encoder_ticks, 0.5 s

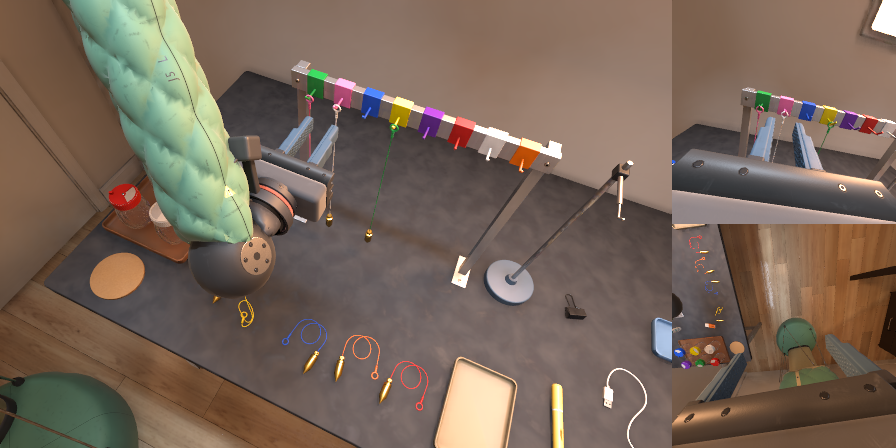R joints 126 27 -86 111 -53 96 -93, 542 42 568, 0 0 -100, 0 -100 0, 110. L joints -40 138 14 118 48 -114 141, 687 586 349, 13 99 0, 99 -13 0, 26. Torso joints 661. Camera 801 221 714, -11 53 -84, 96 29 5
3477,2352,1067,3308,1440,3144,993,110,1591,3617,2212,3394,2599,750,3656,26,661

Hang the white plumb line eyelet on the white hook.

3477,2352,1067,3308,1440,3143,993,110,1594,3615,2190,3378,2587,766,3652,26,662
